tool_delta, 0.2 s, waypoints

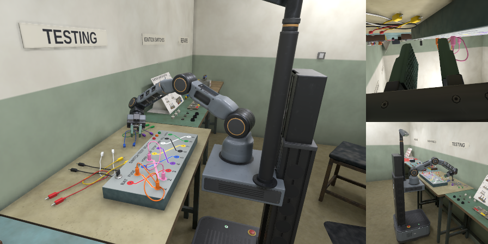R -234 450 1058, 9 58 -81, 98 9 18, 29. Base. Camera 532, 1 34 94, 100 -2 0

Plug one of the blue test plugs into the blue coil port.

R538493488504492511500 B500500500
